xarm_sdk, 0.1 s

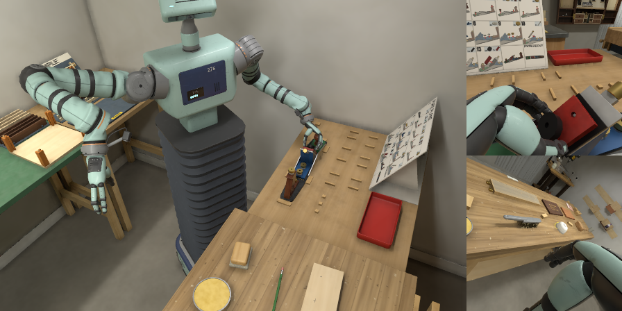R 395 -467 420, 1 0 -100, 87 -50 0, 81, tips 13 -10 103, 18 89 104, 3 90 105. L 212 431 74, 35 -60 -71, -80 -59 10, 35, tips 15 -14 105, 20 -63 106, 5 -63 105. Base. Camera 1144 -491 1081, -68 37 -63, 51 86 -5
right.set_servo_cartesian([394.5, -466.6, 420.3, 179.9, -0.4, 60.2])
right.set_gripper_position(850)
right.move_thumb(12.6, -10.4, 103.3)
right.move_index(17.8, 89.0, 104.3)
right.move_middle(3.4, 89.6, 105.3)
left.set_servo_cartesian([212.2, 430.7, 74.4, 172.1, -43.9, -48.3])
left.set_gripper_position(374)
left.move_thumb(14.8, -14.5, 104.6)
left.move_index(20.4, -62.5, 105.9)
left.move_middle(5.0, -62.6, 105.3)
base.move(0.0, 0.0, 0.0)

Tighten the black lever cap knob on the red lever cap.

right.set_servo_cartesian([395.0, -465.9, 420.5, 179.9, -0.4, 60.2])
left.set_servo_cartesian([213.7, 430.0, 75.4, 153.2, -37.2, -19.3])
left.set_gripper_position(415)
left.move_thumb(13.0, -14.3, 104.6)
left.move_index(19.8, -67.3, 105.1)
left.move_middle(5.0, -65.0, 104.6)
base.move(0.1, 0.0, 0.0)
